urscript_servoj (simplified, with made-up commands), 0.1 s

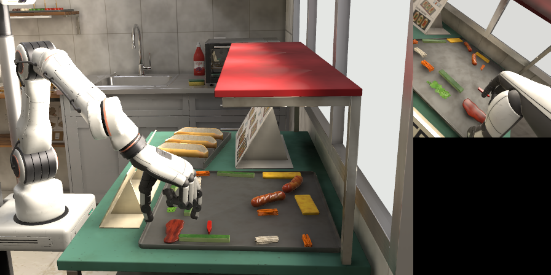R joints 48 16 93 20 70 -93, 545 -333 49, -1 9 -100, 98 17 1, 60, tips 22 8 177, 21 117 178, 8 62 106, -14 57 94, -30 55 85. Torso joints 341. Base. Camera 720 -1406 540, -8 96 -27, 100 8 -2
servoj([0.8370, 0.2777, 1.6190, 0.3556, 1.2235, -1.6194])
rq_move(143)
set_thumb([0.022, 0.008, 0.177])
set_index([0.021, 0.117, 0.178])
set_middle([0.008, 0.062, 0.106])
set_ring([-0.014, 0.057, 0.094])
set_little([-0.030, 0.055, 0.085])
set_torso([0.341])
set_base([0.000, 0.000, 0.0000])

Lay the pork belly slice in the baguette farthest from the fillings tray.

servoj([0.8377, 0.2830, 1.6091, 0.3385, 1.2379, -1.6118])
rq_move(170)
set_thumb([0.021, 0.019, 0.177])
set_index([0.021, 0.105, 0.164])
set_little([-0.030, 0.055, 0.084])
set_base([0.000, 0.000, -0.0005])
